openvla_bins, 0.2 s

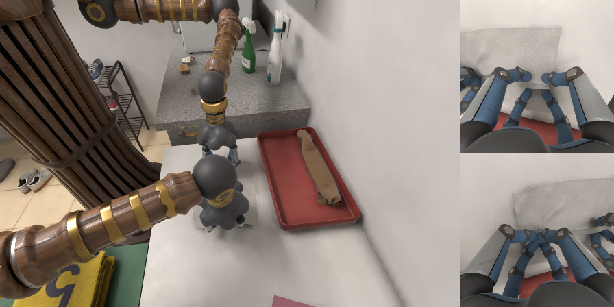R -14 178 629, 5 48 88, 67 -67 33, 6, tips 0 -14 174, 6 -2 171, 3 12 174, -8 2 172. L -29 48 745, 7 82 56, -76 -32 57, 35, tips 0 26 176, 29 0 178, 0 -29 177, -26 -1 176. Base. Camera 1419, -5 -68 -74

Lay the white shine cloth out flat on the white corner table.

128 128 128 128 128 128 0 128 128 128 128 128 128 128 128 128 128 128 128 128 128 129 128 128 128 13 128 120 124 116 128 122 128 140 122 140 128 122 128 128 128
